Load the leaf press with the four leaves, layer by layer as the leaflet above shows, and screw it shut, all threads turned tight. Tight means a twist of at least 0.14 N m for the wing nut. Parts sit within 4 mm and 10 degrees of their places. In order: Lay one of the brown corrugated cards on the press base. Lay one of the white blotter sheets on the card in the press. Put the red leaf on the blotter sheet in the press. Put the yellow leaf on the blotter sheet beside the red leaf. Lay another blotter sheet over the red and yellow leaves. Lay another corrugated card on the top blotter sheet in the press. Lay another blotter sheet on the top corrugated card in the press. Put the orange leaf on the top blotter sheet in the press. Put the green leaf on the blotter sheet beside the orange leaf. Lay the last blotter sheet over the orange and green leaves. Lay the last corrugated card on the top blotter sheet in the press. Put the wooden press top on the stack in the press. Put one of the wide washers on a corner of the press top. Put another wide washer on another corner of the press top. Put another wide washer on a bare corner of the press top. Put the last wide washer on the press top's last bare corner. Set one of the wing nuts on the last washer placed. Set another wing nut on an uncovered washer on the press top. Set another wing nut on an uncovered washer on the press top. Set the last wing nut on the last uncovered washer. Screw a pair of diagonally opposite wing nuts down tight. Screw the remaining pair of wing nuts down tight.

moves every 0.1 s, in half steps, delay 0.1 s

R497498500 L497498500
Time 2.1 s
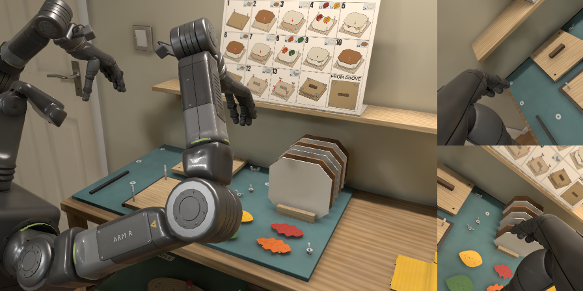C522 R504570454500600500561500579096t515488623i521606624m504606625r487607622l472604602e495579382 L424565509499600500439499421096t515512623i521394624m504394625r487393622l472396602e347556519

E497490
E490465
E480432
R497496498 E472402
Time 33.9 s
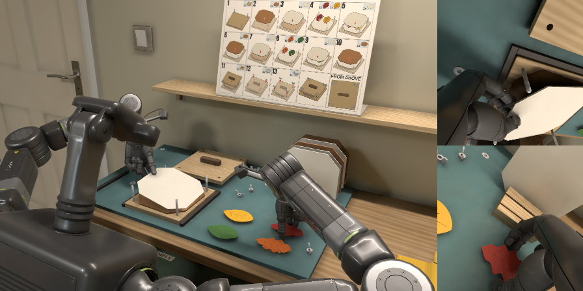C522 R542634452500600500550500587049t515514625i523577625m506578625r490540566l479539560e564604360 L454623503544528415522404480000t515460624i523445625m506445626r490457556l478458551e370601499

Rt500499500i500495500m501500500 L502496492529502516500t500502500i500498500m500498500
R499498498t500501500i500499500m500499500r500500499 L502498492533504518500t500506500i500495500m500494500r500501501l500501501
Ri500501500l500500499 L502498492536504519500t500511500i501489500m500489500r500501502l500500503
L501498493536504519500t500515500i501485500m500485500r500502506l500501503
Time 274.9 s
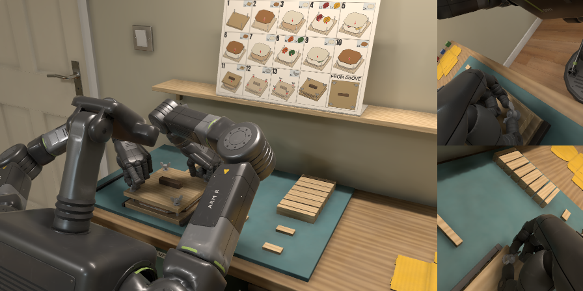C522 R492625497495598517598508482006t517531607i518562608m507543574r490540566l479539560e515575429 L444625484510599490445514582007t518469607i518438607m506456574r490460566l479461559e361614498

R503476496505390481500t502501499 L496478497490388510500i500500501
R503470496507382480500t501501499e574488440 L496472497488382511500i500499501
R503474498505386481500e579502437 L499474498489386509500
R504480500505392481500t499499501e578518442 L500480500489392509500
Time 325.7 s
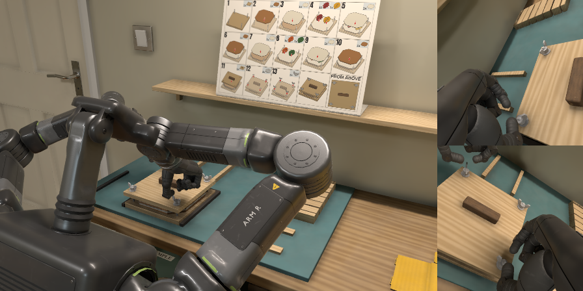C522 R474619465487599505537501593007t518531606i518562608m506543574r490540566l479539560e542574404 L461619515516599504409517462006t517468606i518438607m506457574r490460566l478461560e357601495

R500498500513402495500e565576465 L500498496483400494500e520458495
R502498499513398495500 L498496497484398495500e543446499
R502498499513398495500 L498496497484398495500
R500498500514400497500e527596512 L500498496482400496500e575450503
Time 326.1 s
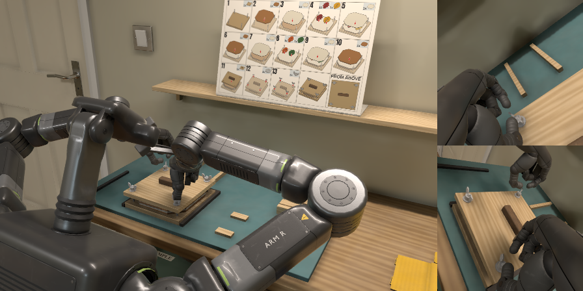C522 R474619466488599505467492594007t518531606i518562608m506543574r490540566l479539560e554589398 L461619515517598505458512410006t517468606i518438607m506457574r490460566l478461560e364591495

R497498502514398497500e508626551 L501500497481396495500
R498500501513392495500e486624570 L501498497481392495500e598452495
R498506501513386495500 L500504496479388496500e598434479
R497510499515382494500 L499510494477382497500e599424465
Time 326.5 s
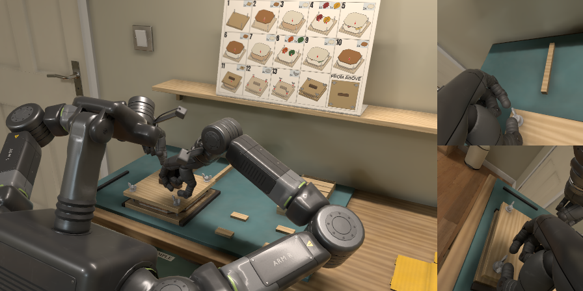C522 R474619466487599504411487543007t518531606i518562608m506543574r490540566l479539560e552612410 L461620515518598504533498405006t517468606i518438607m506457574r490460566l478461560e382580493

R495520496513402495500 L499516494483402498500e583452472
R496526497508446498500 L500524496490446499500e547486490
R497526499 L499526498e517498497
R499512498502498499500 Le504500500
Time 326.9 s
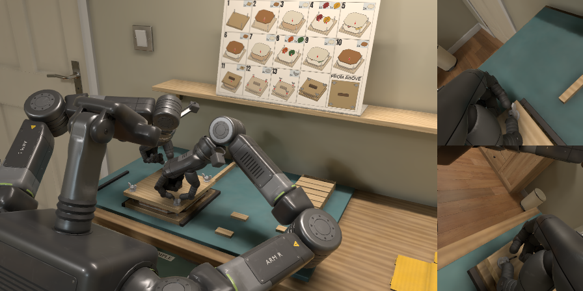C522 R474624466487599505401487499007t518531606i518562608m506543574r490540566l479539560e547618417 L461625514517598504571491430006t517468606i518438607m506457574r490460566l478461560e392573490

hold
hold
hold
hold
R502500499494548501500 L497498499510548501500
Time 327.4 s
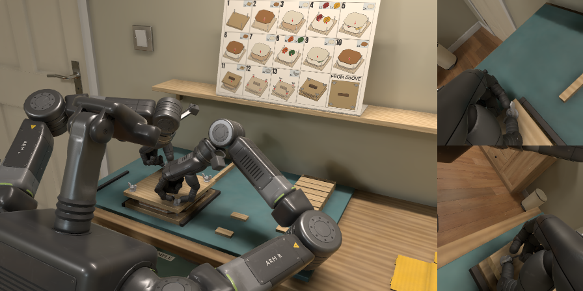C522 R474625466487599505401487499007t518531606i518562608m506543574r490540566l479539560e547618417 L461625514517598504571491430006t517468606i518438607m506457574r490460566l478461560e392573490

R502500499488596502500 L497498499518594504500
R503498496487614505500e544464432 L496496497521612504500e406520509
R501496497488610507500e533446440 L497498499519608505500
R501498497488602507500t499500500 L500498500519604505500t500501500i500501500
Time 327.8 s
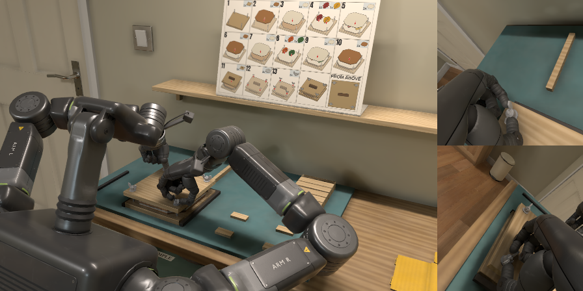C522 R474625466488599505420488558007t518531606i518563608m506543574r490540566l479539560e555611405 L461625514517598505517502401006t518468606i518437608m506457574r490460566l478461560e375577491

R501498497488600507500 L500498500518602504500e412546503
R501498497488600507500t500501500 L500498500516600505500t499501500
R501496497487598505500 L500496500516596505500
R501498497487594505500 L502498499515592503500t499500500
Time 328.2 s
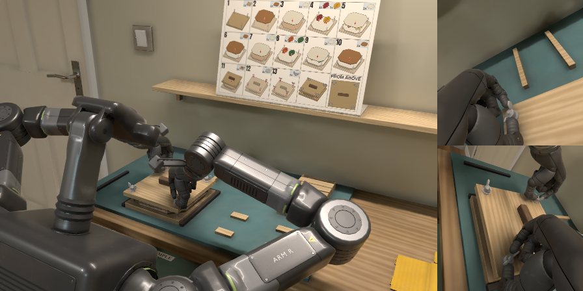C522 R475625466487599505478492597007t517531607i518562607m506543574r490540566l479539560e553598404 L461625515516599504447512416007t518469606i518437608m506457574r490460566l478461560e359587492

R498498497489590504500e453430538 L502496499517590502500i500502499e466542501
R498498497489590504500e443422537 L502496499517588502500e484522500
R498496497489588504500t501502499 L502496499515586503500i500502499
R498496497489590504500i499500501e430434539 L502496499516588505500t500499500e529584534
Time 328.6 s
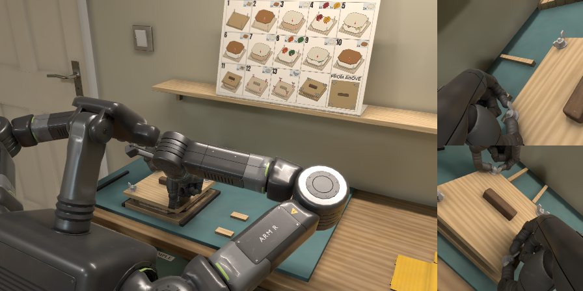C522 R475626465487599505542501591007t517530607i518562608m506543574r490540566l479539560e542583412 L461625515517599504408517466007t517469607i518437608m506457574r490460566l478461560e354593492

R498498497487594505500e424430529 L503498498518592504500e551604542
R498498497485602506500e412420520 L502500499519602505500i500502499e572580538
R498496497485610506500t502503499e413438524 L503496496519612505500t500499500
R497496495485616506500i500500499e412448522 L503496496520618507500
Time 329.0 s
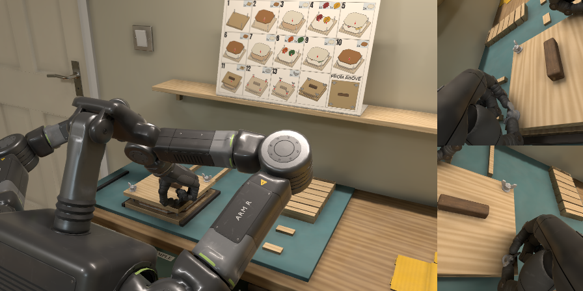C522 R474626465487599505590509543007t517531607i518563609m506543574r490540566l479539560e526569417 L462625515517598505407514533006t518469607i518438608m506457574r490460566l478461560e367608500

R496498497483620507500t502503498e416462522 L504498495522620506500
R496494497490578506500e440464504 L502496495515578503500
R499492498501488502500 L501492497500488500500t499500499i500501500
R501484497511414499500 L499484498487414498500
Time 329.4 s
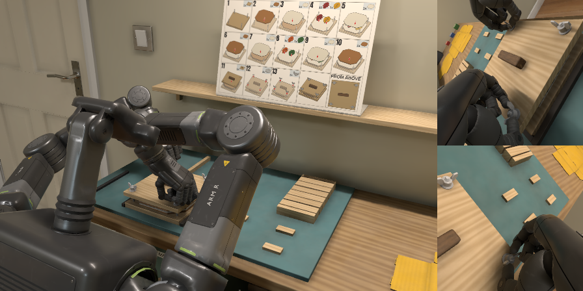C522 R474625465488599505597513481006t517532606i518563608m506543574r490540566l479539560e515561417 L462625515517598504445506584006t518469607i518438607m506457574r490460566l478461560e379607501

R503476496513384495500 L496476497481384495500i500499500
R502472499513384495500t499500500 L499472498481384495500e409480478
R502476499513392495500t499499501 L499474498481390495500
R502482499514398497500t499498501 L498480497483398494500
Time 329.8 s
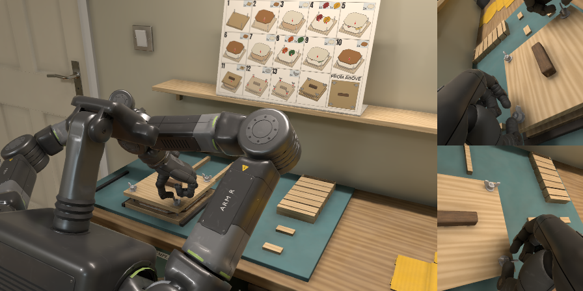C522 R474621465487599505582508557005t518533605i518563608m506543574r490540566l479539560e530565408 L462621515516599505403515518006t517468606i518438607m506457574r490460566l478461560e361604497

R502490499513402495500 L498490497484404493500
R503496501513404495500e577564461 L498496497484404493500
R502498499511404496500 L500498496484404495500
R502498499511404496500 L500496496482402496500
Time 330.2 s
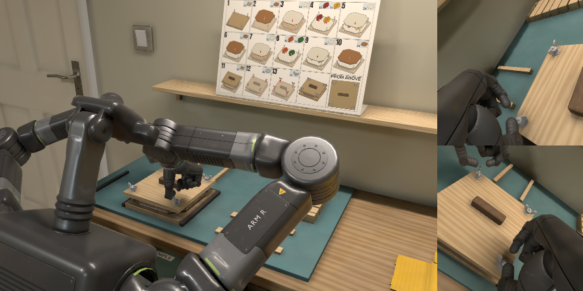C522 R475619466488599505525498597007t518532606i518563608m506543574r490540566l479539560e546578401 L461620515517598505415517449006t517468606i518438607m506457574r490460566l478461560e357598495

R500498500513402495500 L500496496482400496500e547454506
R501498502514400497500 L499498498484400495500
R498498501514400497500e528600517 L500498496484400495500e574446502
R498500501513396495500e506632556 L500500496481396495500e588444497
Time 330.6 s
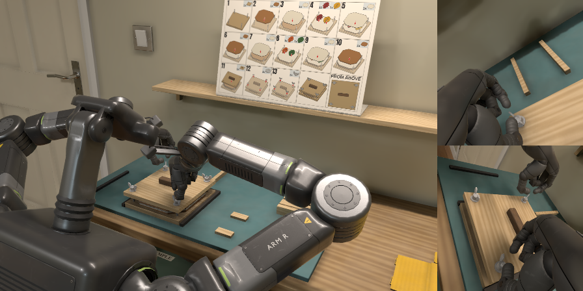C522 R474619466488599505455490589007t518531606i518563608m506543574r490540566l479539560e555595399 L461619515517598505470510405006t517468606i518438607m506457574r490460566l478461560e369588495

R498500501513390495500e480638582 L501498497479390496500e597448493
R497504499513384495500 L500502496479386496500e602434477
R496514497515380494500 L499514494478382498500e601428464
R496520497514410497500 L499518494486410499500e576452471
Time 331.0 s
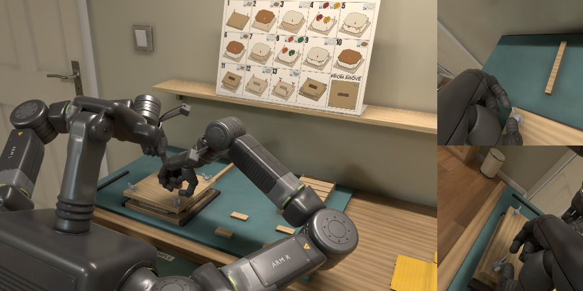C522 R474620466487599504405487529007t518531606i518563608m506543574r490540566l479539560e549616415 L461621515518598504546496411006t517468606i518438607m506457574r490460566l478461560e388575491

R496526497508456498500 L500524496495456498500e539490492
R499524498 L498522497497488499500
L497512499
R500500500 L499500498
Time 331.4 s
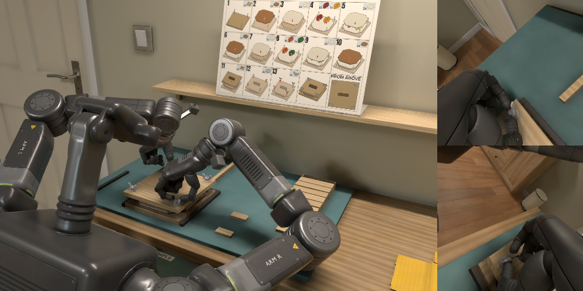C522 R474625466487599505401487499007t518531606i518563608m506543574r490540566l479539560e547619418 L461625514517598505571491430006t517468606i518438607m506457574r490460566l478461560e392574490

hold
hold
R499498498
R499498498498510501500t500503500i500497500 L500498500503512501500t500497500i500503500
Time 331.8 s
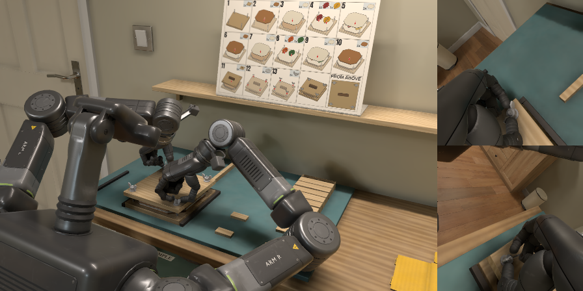C522 R474625466488599505401488499007t518531606i518563608m506543574r490540566l479539560e547619418 L461626514517598504571491430006t517468606i518438607m506457574r490460566l478461560e392574490

R501498497493548504500t500505500i501495500 L500498500510552501500t500496500i500505500
R501498497489588504500 L498496501516592505500t500496500e426510507
R501498497487606505500t500498500i500499500 L497496499519610505500t500501500i500501500
R501498497487606505500t501502498i500496497m500500499r500500499l500500499 L497496499519612505500t501498498i501504497m500500499r500500499l501500499e403530507
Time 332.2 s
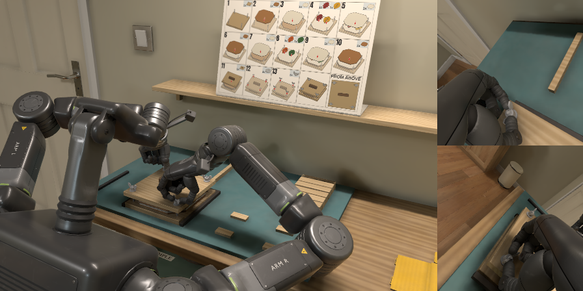C522 R474625466488599505414487549003t517534607i518560608m506543574r490540566l479539560e553616408 L461626515516599505524501403003t518466606i518439609m506457574r490460566l478461560e379576491

R501498497487604505500t502507496i501492496m500500497r500500497l500500497 L498498501518610504500t501494496i502508494m500500497r500500497l501500497
R500498496487606505500t502510495i502490495l501500497 L500496500520610503500t500491495i502511493
R500498496488606507500m500500497r500500497l501501497 L500494500520604503500t500492497m500500497r500500497l501500497e419552499
R500498496488604507500t502511495i502491496m500500497r500500497l501501497 L500492500518596504500t500492497i502512493m500500497r500500497l501499497
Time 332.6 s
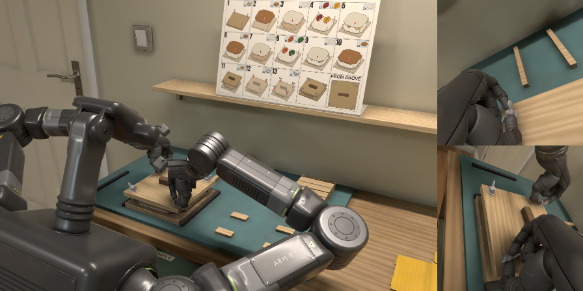C522 R475626466487599505472492596001t517534606i519558607m506543571r490540563l479540557e554604404 L461626515516599504448512415001t518464604i518440608m506457571r490460563l479461557e360586492

R500498496487602505500m500500497r500500497 L503492501515584503500m500500497r500500497
R498498497487598505500m500500497r500500497l500500498 L503494501512572500500t500492497m500500497r500500497l500500498
R497498495489590504500t503512494m500500497r500501497l500500498 L502494499512562500500m500500497r500499497l500500498
R497498495489576504500e444434536 L503494498510554501500t500490496i503512493m500500497l500500498e498520505
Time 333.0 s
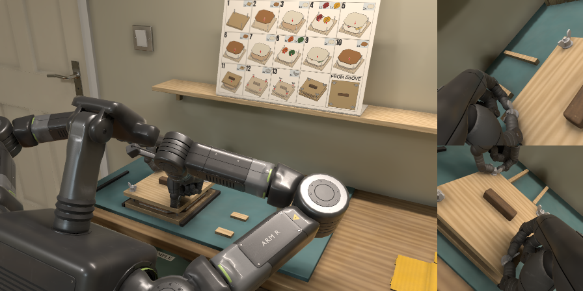C522 R475625465487599506539500592001t515534607i520557607m506544567r490540559l479540554e545592413 L461626515516599505413517455001t520464605i518440609m506457567r490460559l479461554e354593492

R498498497490564503500m500500497r500501498l500501498e451424514 L503494498507544501500
R498498497492554502500t506509495i500494497m500501498r499501499e449430508 L503494496507534501500m500499497r499499498l500499499
R498498497492544502500t506505497i499497499m500501499r499501500l500501500e459446505 L503494494504522500500
R500500496492536502500t507505497m500500502r500500502l500500502e464456502
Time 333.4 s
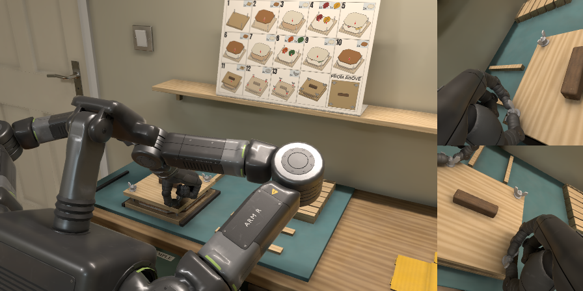C522 R474625465487599506571506570002t512534607i519557608m506544564r490541557l478541552e536578415 L461626516517598505404518478002t522464606i519440610m506456564r490459557l479460552e354596493

R500498496496522500500t506505498i500496499m500500503r500500503l500499502 L503496494t497490495i501513492m500499499r500498499l500499499
hold
Rm500500502r500500502l501499502
hold
R500500496498502501500
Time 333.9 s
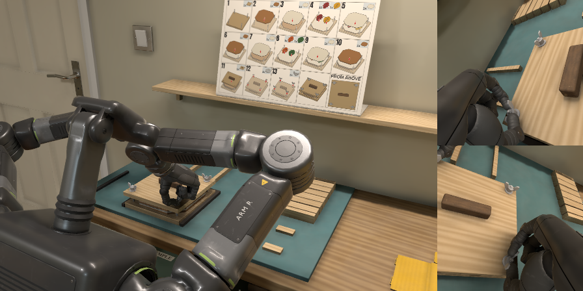C522 R474625465488599505578507563002t511534607i519557608m506544568r490541561l479540555e533574415 L461626516517598504404518479002t521464606i518441610m506455563r490457556l478459551e354596493

R500500496498510501500
R500500496497522502500
R499500494497528502500
R499500494497528502500e476482507
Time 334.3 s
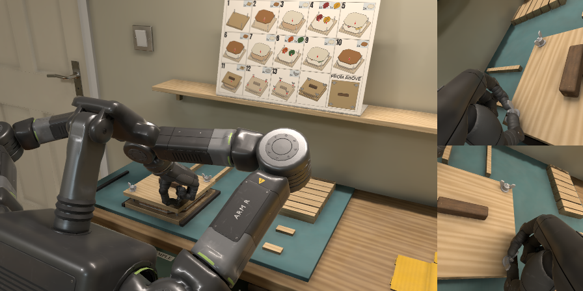C522 R474625466487599505585508552001t510534607i519557608m506544568r490541561l479540555e530573416 L461626516517598504404518479002t521464606i518441610m506455563r490457556l478459551e354596493

R499500494497520502500t508506497i500495498
hold
Rt508507496i500494497m500500499r500500499l500500499
hold
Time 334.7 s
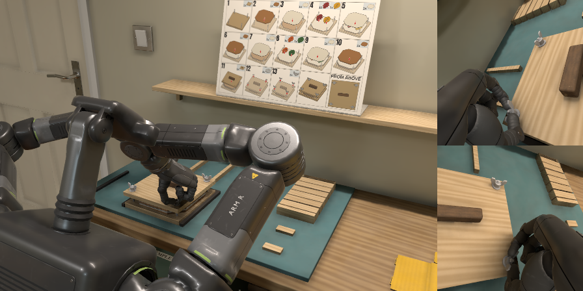C522 R474625466487599505589509545001t510534607i519557608m506544568r490541560l479540555e528570416 L461626516517598504404518479002t521464606i518441610m506455563r490457556l478459551e354596493

Rt508509496i501493497r500501498l500501498 L504496495501502502500
L504496495503514501500
Rt508510495i501492496m500500498r500501498 L504496495505528502500
L503496494505536502500
Rt508511494i501491495m500501498r500500498l500500499 L503496494506538503500
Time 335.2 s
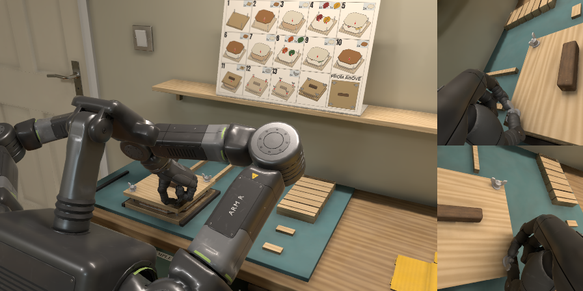C522 R474625466487599505589509545001t510534607i519557608m506544566r490542558l478541553e528570416 L461626516517598505402517494002t523465606i518441610m506455563r490457556l478459551e356598494

L503496494508538502500
R500498496500500500500t509512493i502490494m500501498l500501498 L500496496500500500500
hold
Rt509512494r499501499
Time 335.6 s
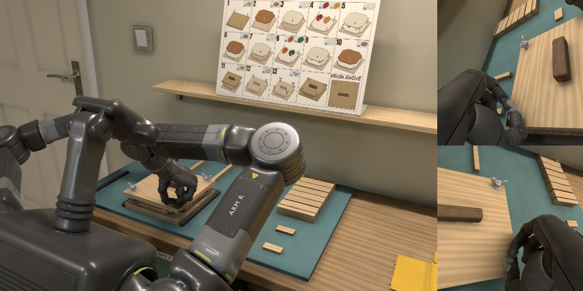C522 R474625465487599505589509545001t510535606i520557607m506545564r490542557l478542551e528570416 L461625516517598505402517500001t525464606i518441610m506455563r490457556l478459551e356599495

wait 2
L503496494501504502500
L504496491503514501500
L508496489504524503500
L507496487505530504500
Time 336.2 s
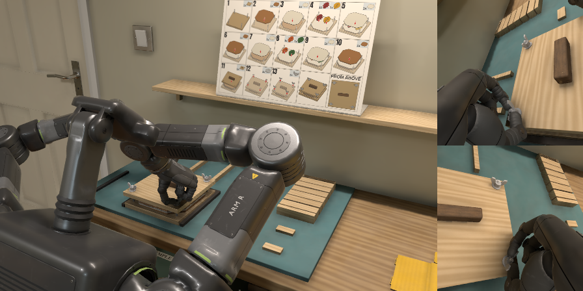C522 R474625465487599505589509545001t510535606i520557607m506545563r490543556l478542551e528571416 L461625516517598505402517505001t526464606i518441610m506455563r490457556l478459551e358599495

L507496487504530503500
R501498497500500500500 L501496497500500500500
L500496496
Lt492489495i503512492
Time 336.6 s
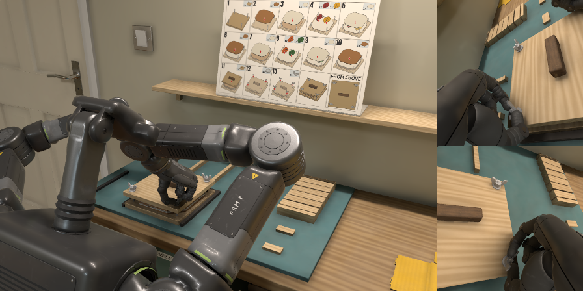C522 R474625465487599505588509546001t510535606i520557607m506545563r490543556l478542551e528571416 L461625517517598505402516511000t528464606i518442609m506455563r490457556l478459551e358600496

hold
hold
R501498497502496499500m500500499 L502498492500498500500t493489494
R501498497506468499500t504506498i500495498 L502498487495470498500t493492497i500510494m500500501r500500501l500500501e488480491
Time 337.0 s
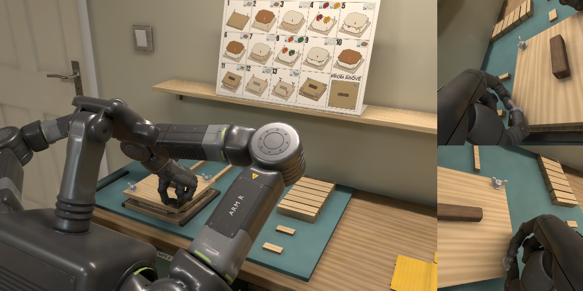C522 R474625465488599505588509546001t510535606i520557607m506545563r490543556l478542551e529571416 L461625517517598505402516510001t529464606i521441610m506455563r490457556l478459551e358600496

R503498498508436498500t500499500i500499500m500500501 L503498480487440498500t489505506i497496503m500501505r500500503l501501503e477464483
R503496498508436498500i500501500m500500501 L504496479487442498500t491521511i497481508m500502508r500502507l501502507e485468486
R502494499506462499500t498498500i500502500 L504496486493464499500t493524509i496474507m500500506r500502508l500501504e496482493
R499488498504480500500t499497500i500503500 L501490493497480499500t494522505i497474504m500500506e500486496
